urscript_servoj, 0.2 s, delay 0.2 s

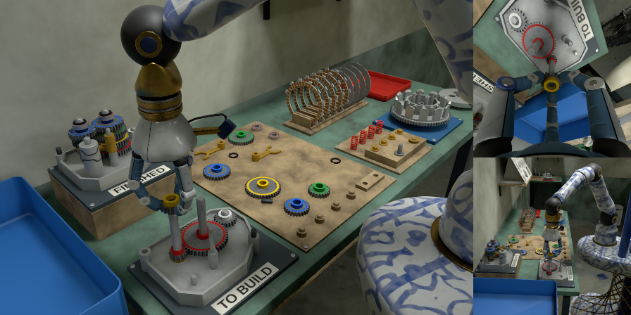R joints -51 28 16 91 -9 62 -65, 285 438 146, 1 1 -100, -70 71 0, 29, tips 0 -23 146, 19 11 146, -20 11 146. Torso joints 498. Base. Camera -231 552 528, 79 -34 -51, -42 -91 -3
servoj([-0.8930, 0.4874, 0.2794, 1.5804, -0.1489, 1.0823, -1.1360])
rq_move(202)
set_thumb([0.000, -0.023, 0.146])
set_index([0.019, 0.011, 0.146])
set_middle([-0.020, 0.011, 0.146])
set_torso([0.498])
set_base([0.000, 0.000, 0.0000])

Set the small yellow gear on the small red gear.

servoj([-0.8932, 0.5102, 0.2770, 1.6015, -0.1575, 1.0391, -1.1307])
rq_move(228)
set_thumb([0.000, -0.009, 0.141])
set_index([0.001, 0.001, 0.137])
set_middle([-0.003, 0.000, 0.137])
